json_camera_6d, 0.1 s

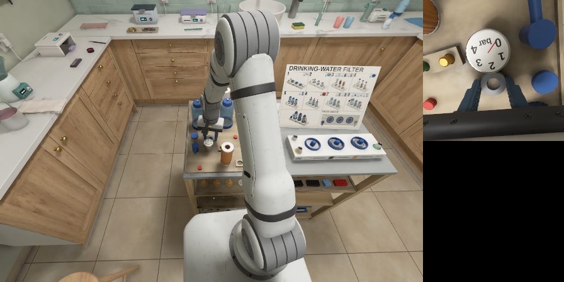R -4 -17 862, -1 61 79, -99 -13 9, 41. Base. Camera 702, 0 -61 -80
{"arm": {"position": [-0.004, -0.017, 0.862], "rotation": [-0.160, 0.783, -0.601, -0.987, -0.131, 0.093], "gripper": 0.041}, "base": [0.000, 0.000, 0.000]}

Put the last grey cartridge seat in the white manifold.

{"arm": {"position": [-0.002, -0.038, 0.832], "rotation": [-0.160, 0.783, -0.601, -0.987, -0.131, 0.092], "gripper": 0.031}, "base": [0.000, 0.000, 0.000]}
